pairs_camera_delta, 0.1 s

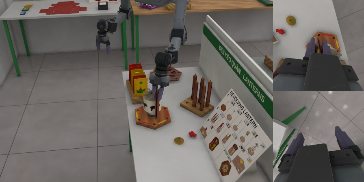R -256 -314 2268, 2 84 54, -78 -33 54, 94. L 111 35 1575, -13 96 25, -90 -22 38, 22. Base. Camera 1080, -2 -84 -54

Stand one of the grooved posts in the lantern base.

R: position x=+0 y=+0 z=+0 | L: position x=-38 y=+5 z=-4 rotation rx=+0.2 ry=+8.0 rz=+5.1 grip=-6
